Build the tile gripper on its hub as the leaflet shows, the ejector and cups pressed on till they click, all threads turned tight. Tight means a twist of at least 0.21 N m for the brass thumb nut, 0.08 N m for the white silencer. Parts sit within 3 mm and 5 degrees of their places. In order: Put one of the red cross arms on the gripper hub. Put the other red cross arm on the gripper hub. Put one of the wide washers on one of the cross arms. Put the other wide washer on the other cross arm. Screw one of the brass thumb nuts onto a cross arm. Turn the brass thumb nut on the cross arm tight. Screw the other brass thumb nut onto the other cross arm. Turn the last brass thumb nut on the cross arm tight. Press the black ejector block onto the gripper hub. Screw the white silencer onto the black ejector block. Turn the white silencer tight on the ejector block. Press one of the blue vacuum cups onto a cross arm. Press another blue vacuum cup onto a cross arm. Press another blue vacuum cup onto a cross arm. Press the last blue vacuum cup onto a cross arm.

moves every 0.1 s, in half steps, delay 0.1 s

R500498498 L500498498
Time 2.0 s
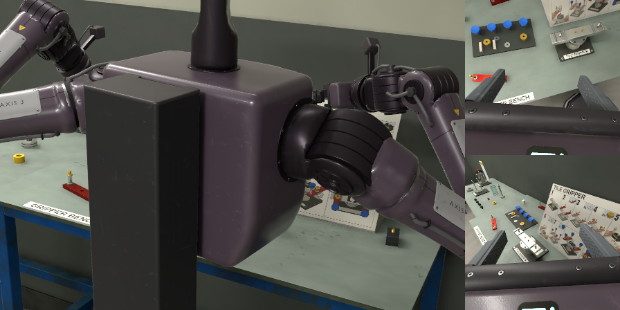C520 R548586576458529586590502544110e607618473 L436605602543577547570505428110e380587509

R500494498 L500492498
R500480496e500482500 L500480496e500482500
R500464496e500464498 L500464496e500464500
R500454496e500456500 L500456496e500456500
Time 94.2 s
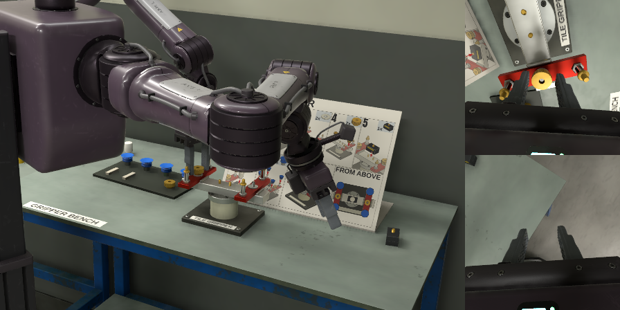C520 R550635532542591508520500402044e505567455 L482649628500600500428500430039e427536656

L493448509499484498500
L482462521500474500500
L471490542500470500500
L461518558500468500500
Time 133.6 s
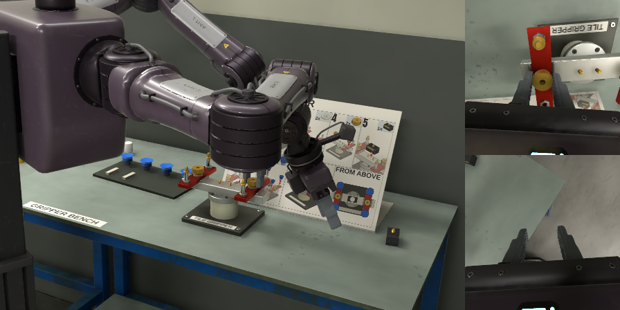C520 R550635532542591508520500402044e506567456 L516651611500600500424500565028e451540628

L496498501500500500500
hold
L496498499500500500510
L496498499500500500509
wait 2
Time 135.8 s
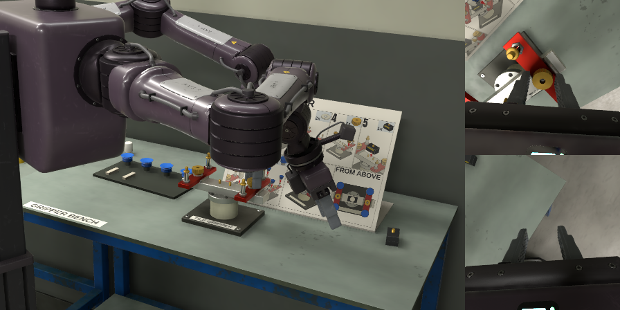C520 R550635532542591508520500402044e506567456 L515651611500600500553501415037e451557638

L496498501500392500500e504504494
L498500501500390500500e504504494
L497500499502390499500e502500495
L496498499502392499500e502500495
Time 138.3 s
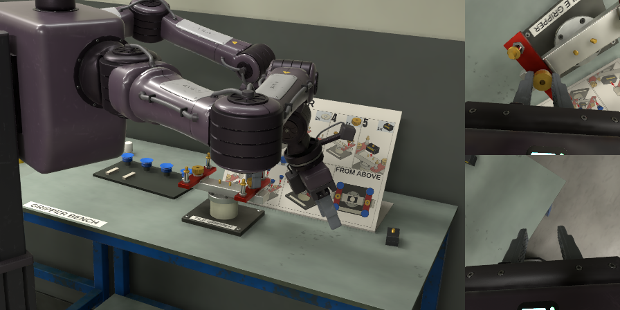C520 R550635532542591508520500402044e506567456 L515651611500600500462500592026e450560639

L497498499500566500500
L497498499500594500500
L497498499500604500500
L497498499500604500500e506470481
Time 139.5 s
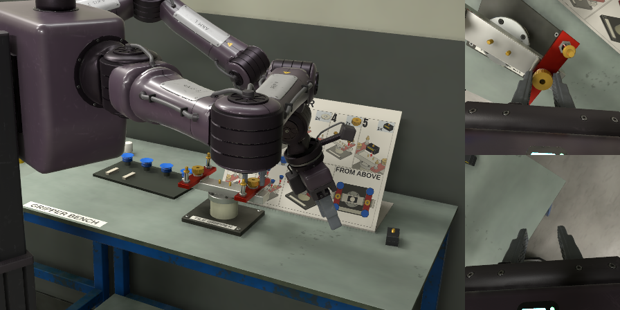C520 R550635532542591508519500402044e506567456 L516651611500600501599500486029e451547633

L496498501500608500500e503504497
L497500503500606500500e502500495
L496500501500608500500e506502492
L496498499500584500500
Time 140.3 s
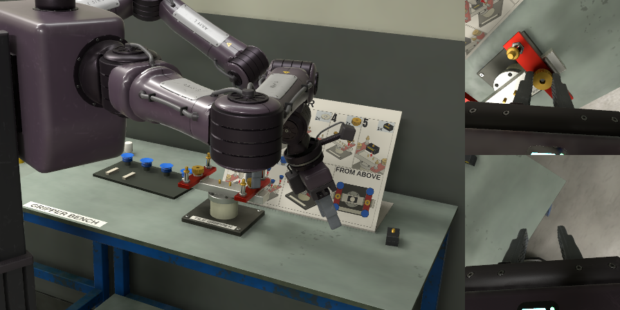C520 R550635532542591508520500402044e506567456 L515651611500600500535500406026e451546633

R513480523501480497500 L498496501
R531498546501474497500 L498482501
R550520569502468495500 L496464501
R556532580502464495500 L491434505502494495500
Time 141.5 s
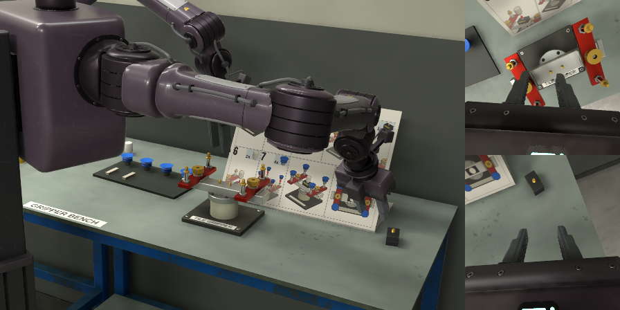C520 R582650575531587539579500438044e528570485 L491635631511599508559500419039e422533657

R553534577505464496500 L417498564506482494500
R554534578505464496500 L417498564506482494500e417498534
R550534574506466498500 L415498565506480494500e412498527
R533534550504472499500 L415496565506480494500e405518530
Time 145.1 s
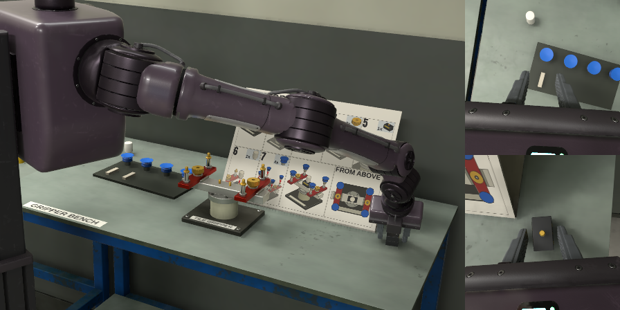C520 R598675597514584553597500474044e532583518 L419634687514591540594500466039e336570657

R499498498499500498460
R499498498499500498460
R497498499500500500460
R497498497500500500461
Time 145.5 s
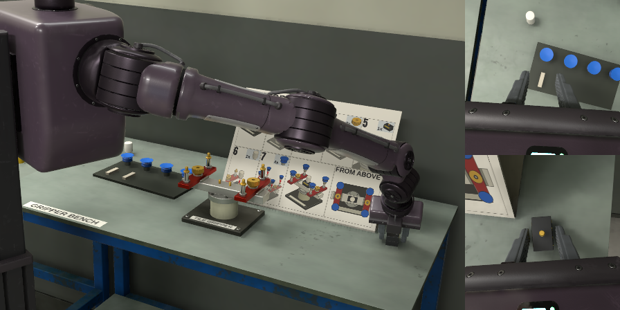C520 R598675597514584552597500474028e532583518 L419634687514591540594500466039e336570657

hold
hold
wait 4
R499490498
R495482498500498500500
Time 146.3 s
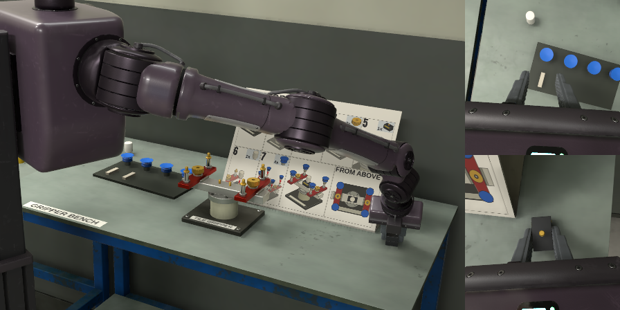C520 R598675597514584552597499474028e532583518 L419634687514591540594500466039e336570657

R474464499500488500500
R447452500500478500500
R421448499501470502500
R399456498501468502500
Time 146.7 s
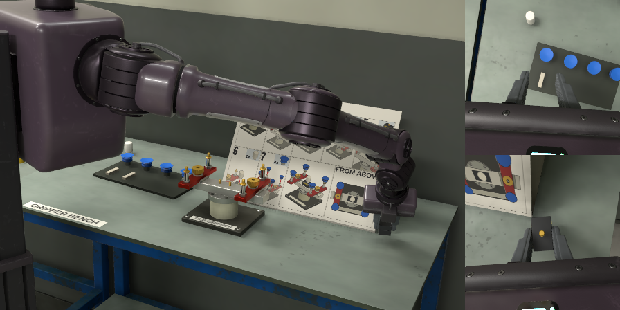C520 R587666597507584554599499489028e533576509 L419634687514591540594500466039e336570656

R392462501500466500500
R390462501500466500500
R392462501501466502500
R392462501501466502500
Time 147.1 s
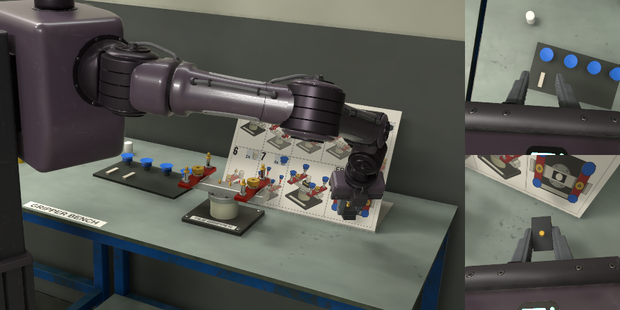C520 R564658597493584554599499514028e532571498 L419634687514591540594500466039e336570657

R391462499501466502500
R391462499501466502500
R393462502500466500500
R393460511500466500500e503478508
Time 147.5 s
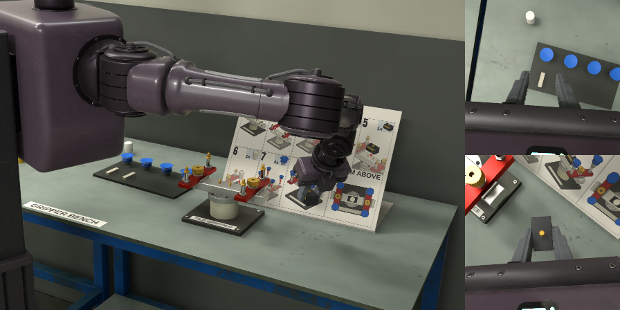C520 R541650597480584551592499538028e531568494 L419634687514591540594500466039e337570657

R397460520498466501500
R400460529498466501500
R405460543501466502500
R410458551501466502500
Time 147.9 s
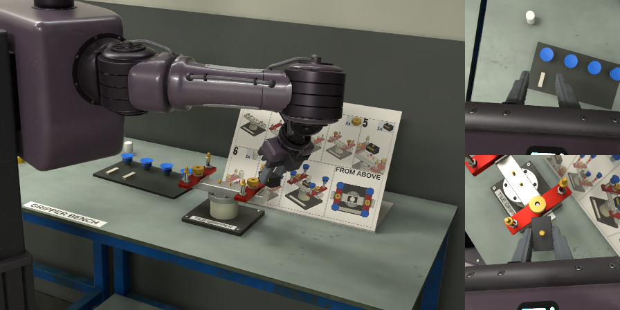C520 R519641604468584544580499560028e533564501 L419634687514591540594500466039e337569657

R418464557500464500500
R426472561500464500500
R436498553500464500500
R450524539502464499500
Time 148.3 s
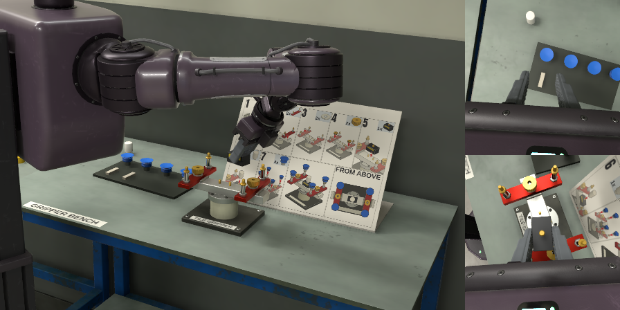C520 R503636617457584533560500580028e534561520 L419634687514591540594500466039e337569657

R469550520503468501500
R485562505501474502500
R495550498500486500500
R499528496
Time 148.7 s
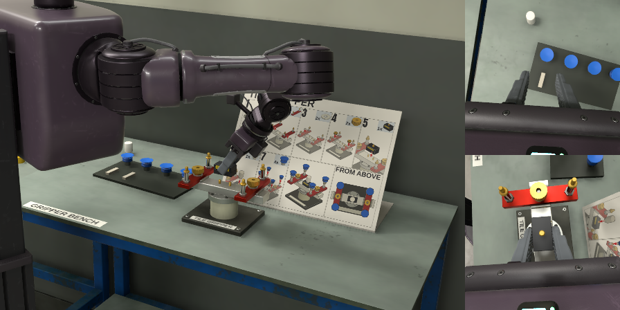C520 R498648620451584524544500590028e533565531 L419634687514591540594500466039e337569657

hold
hold
hold
hold
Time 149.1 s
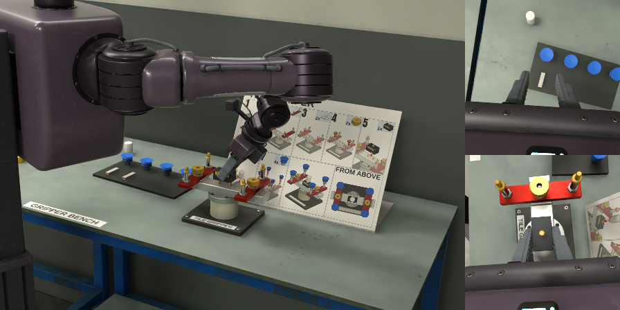C520 R498649620452584524544500590028e533565531 L419634687514591540594500466039e336569657

hold
hold
R501500496
R502500495
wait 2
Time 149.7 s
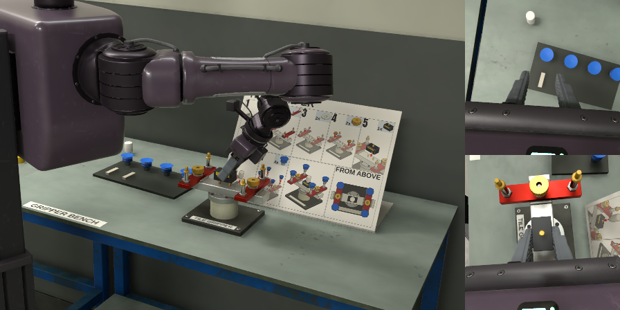C520 R499649620452584524544500590028e533565531 L419634687514591540594500466039e336569657

R499498498
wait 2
R497500499
R497502499501498502500
R499504498
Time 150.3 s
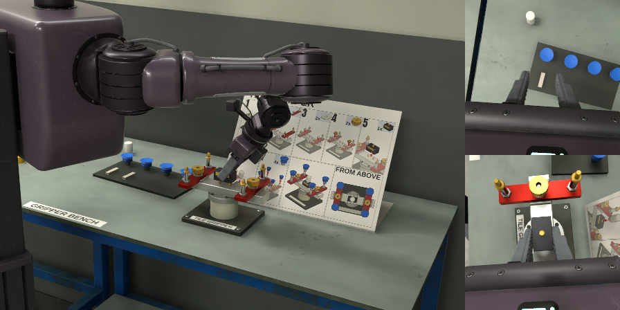C520 R498650620451584524543500590028e532566531 L419634687514591540594500466039e336569657

R501504497
R499506498
hold
R499502498502500499500
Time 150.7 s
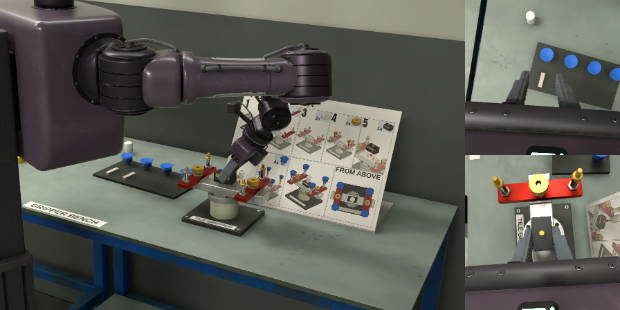C520 R498651620451584524543500590028e532566532 L419634687514591540594500466039e336569657

hold
hold
R499508498e498496507
R499516498e499502509
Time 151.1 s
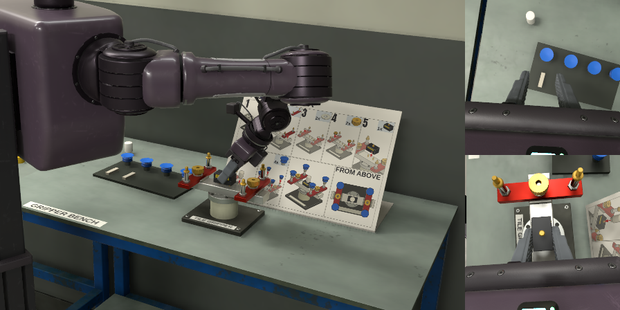C520 R498652620451584524543499590028e532566532 L419634687514591540594500466039e336570657

R499518498
R499524498
hold
R499522498
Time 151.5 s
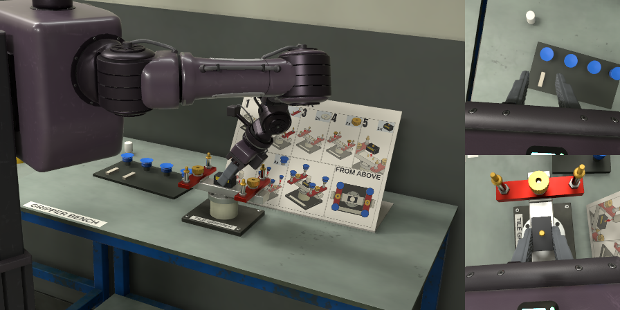C520 R498653620450583525543499590028e532566532 L419634687514591540594500466039e337570657

R499508498
R499494498
R499492498
hold
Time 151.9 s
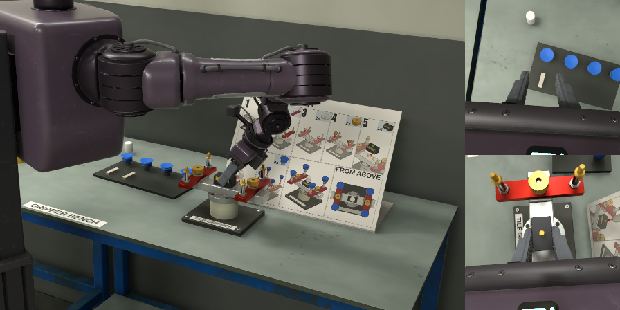C520 R498653620451583524543499590028e532566531 L419635687514591540594500466039e337570657

hold
hold
R499492498499500498516 L496498499498498501500
L494496502496496501500
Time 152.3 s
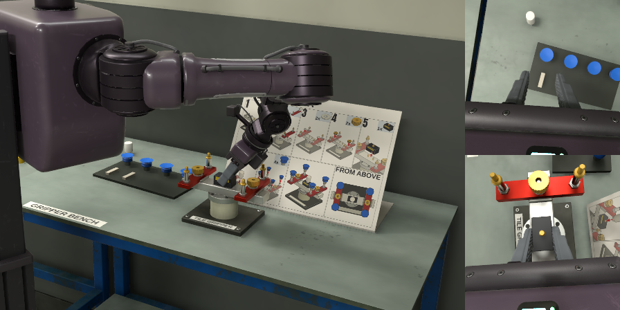C520 R498653620451584524543499590028e532566532 L419634687514591539594500466039e337570657

L495496504496494501500
Re499498503 L493496505496494501500e510480511
R500500494 L495498504494494502500e512482510
R501494496 L494516513492490501500
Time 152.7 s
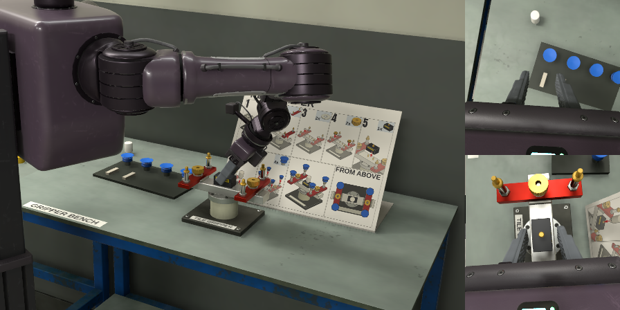C520 R498651620451584524543499590044e532566532 L418634689511593536596500470039e338567658

R501476496 L488548536486482503500
R501460497500506500500 L484572555480478505500e532494525
R501458497500518500500e502496493 L489572570479476506500e548504534
R506460494500528500500e506488464 L502558578478474504500e564510541
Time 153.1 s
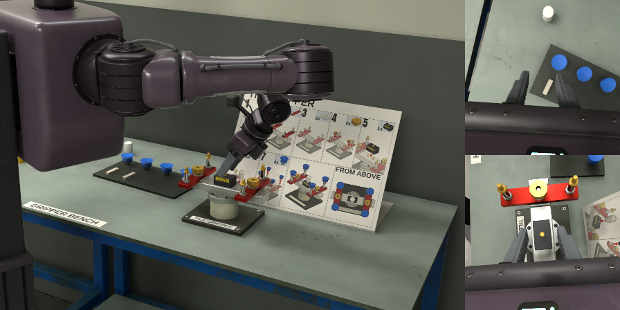C520 R498645620453584527549500587044e533564528 L415646700504596526599500484039e343567662

R511460483499534498500 L516554592475470502500
R515466478499536498500 L526546597475472501500
R518476474499536498500 L529532587480478499500
R520484467498534501500 L524526574485480499500e601504532
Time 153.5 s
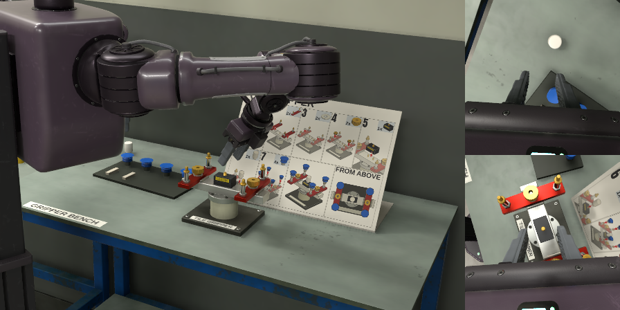C520 R502638617463585538570499571044e534562516 L420656720500600508600500504039e362570672

R522488456498534501500 L514526550487482500500
R529492449499536498500 L509524531491486499500
R530496447499538498500 L501518510496492499500
R530496449497538499500
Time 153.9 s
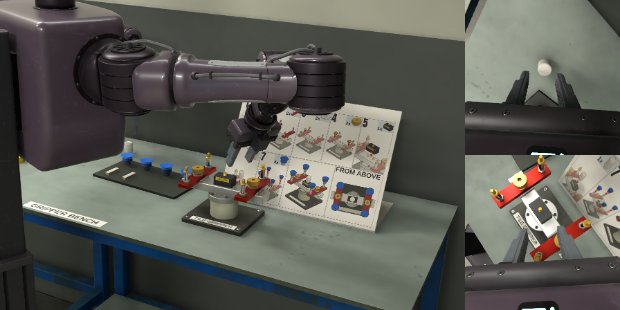C520 R508636607475585546587499549044e533563501 L423662728500600500599500514039e376571675

R530496449497536499500
R532496448498536501500
R532496446498538501500
R532496446497538499500
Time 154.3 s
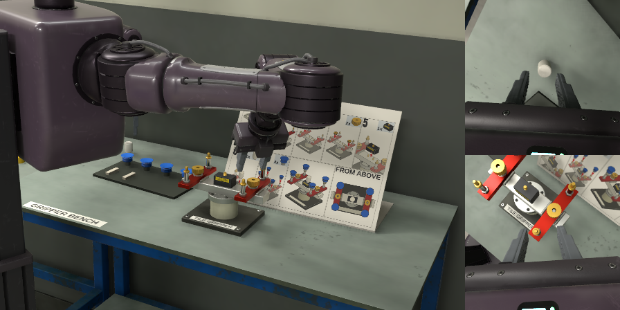C520 R515635596489586549597500522044e529564488 L422662728500600500599500514039e376571675

R532496448497536499500
R532496448498536501500
R532496446498538501500
R531496444497538499500
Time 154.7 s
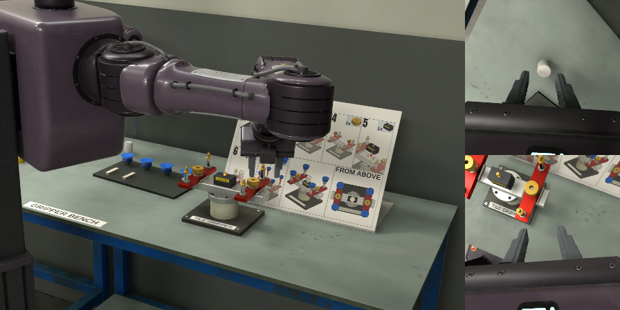C520 R522634585503587549600500494044e524565476 L422662728500600500599500514039e376571675

R531496444497538499500
R531494444498538501500
R531496444498538501500
R530496447498536501500
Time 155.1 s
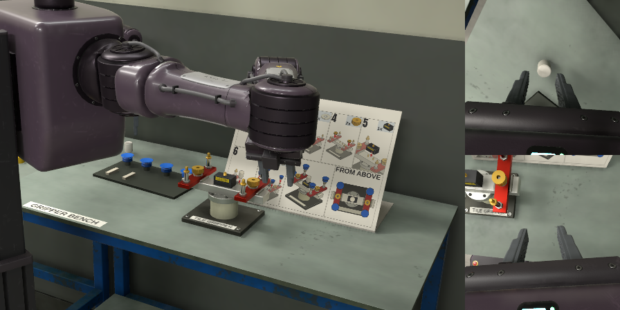C520 R529633573517588545594500465044e518565467 L422662728500600500599500514039e376571675

R529496445496536501500
R529496445496538501500
R531496444498538501500
R530496442498538501500
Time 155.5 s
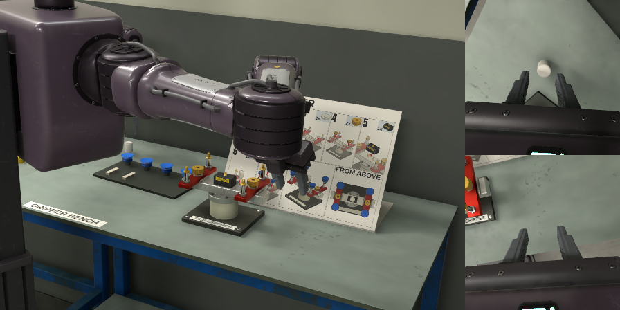C520 R536633561528589537580500440044e512566462 L422662728500600500599500514039e376571675

R528496443498538501500
R528496443499538503500
R528496443499538503500
R528496443498538501500
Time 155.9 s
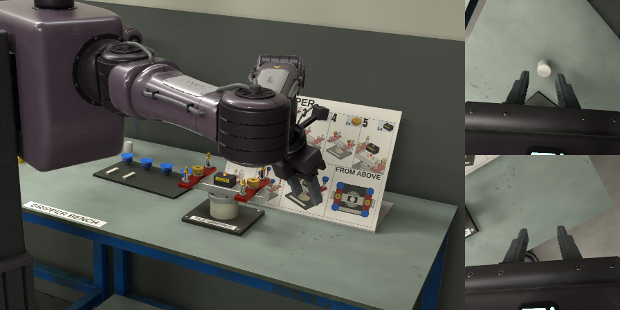C520 R543632549535590527560500420044e508566457 L422662728500600500599500514039e376571675

R528496443498536501500e490506491
R528496443499536503500e490508495
R525500446499538503500e496504499
R520506455498536501500e501502504
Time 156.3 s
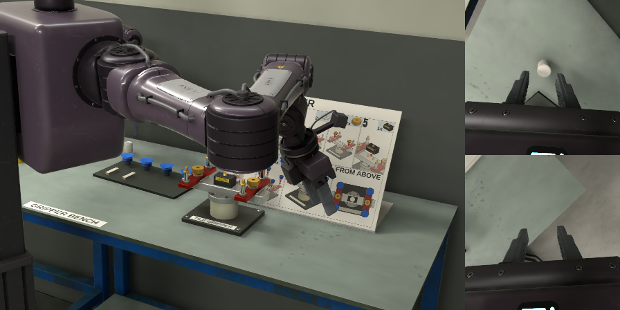C520 R549632537540590515535501406044e505567455 L422662728500600500599500514039e376572675

R513512472498528501500
R504516488500518500500
R500512494500510500500
hold
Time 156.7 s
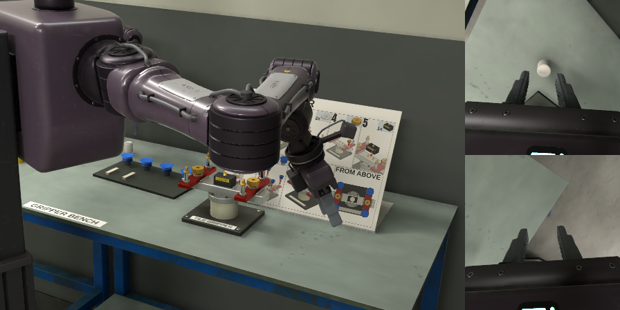C520 R551634533542591509520500402044e506568456 L423662728500600500599500514039e376572675

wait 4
R497500499
hold
hold
L499500498
L501512497
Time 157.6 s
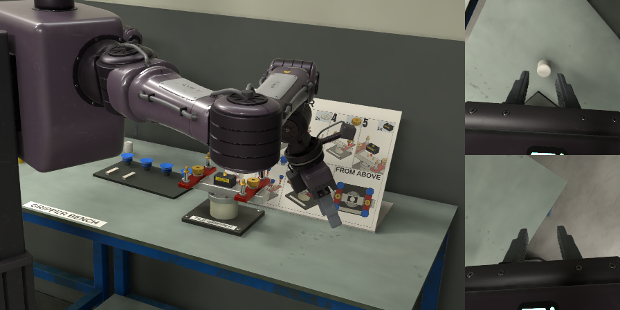C520 R551634533542590509520500402044e506567456 L422662728500600500599500514039e376572675

L503526497
L502536499
L500538500
L499530498
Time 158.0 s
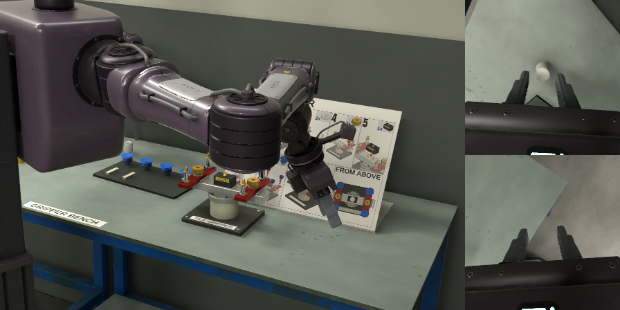C520 R551635533542591509520500402044e506568456 L423669728500600500599500514039e379575675

L499518496499500498500
L499508496
L499500498500500500500
L499498498
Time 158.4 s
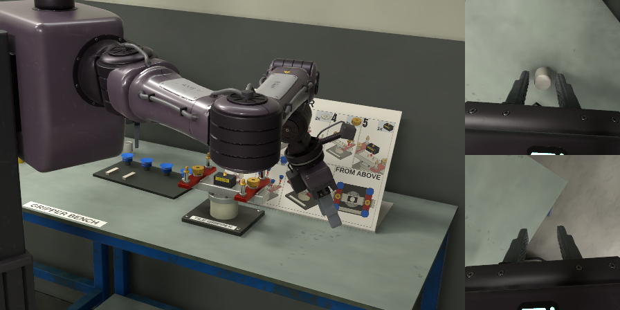C520 R551634533542591509520500402044e506568456 L423672728500600500599500514039e379576675

L499498498500500500461
hold
hold
hold
